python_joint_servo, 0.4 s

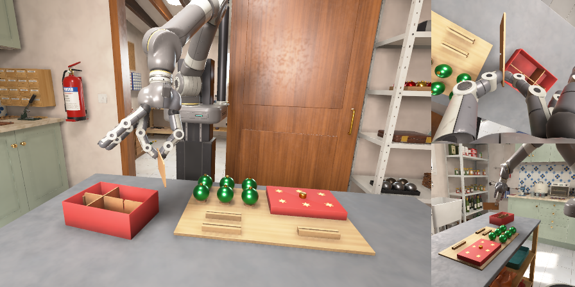R joints -46 38 -46 101 30 47 27, 675 128 204, 28 5 -96, 50 -86 10, 0, tips 0 -12 175, 30 126 155, 0 8 178, -30 121 160. Torso joints 855. Camera 1202 390 370, -95 -20 -24, -21 98 3
arm.servo_j([-0.805, 0.664, -0.796, 1.764, 0.531, 0.820, 0.468])
arm.gripper.move(0.000)
arm.move_thumb(0.000, -0.012, 0.175)
arm.move_index(0.030, 0.126, 0.155)
arm.move_middle(0.000, 0.008, 0.178)
arm.move_ring(-0.030, 0.121, 0.160)
torso.move(0.855)

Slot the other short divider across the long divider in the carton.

arm.servo_j([-0.849, 0.701, -0.911, 1.826, 0.563, 0.795, 0.699])
arm.move_thumb(0.000, 0.005, 0.167)
arm.move_middle(0.000, -0.019, 0.162)
arm.move_ring(-0.030, 0.126, 0.155)
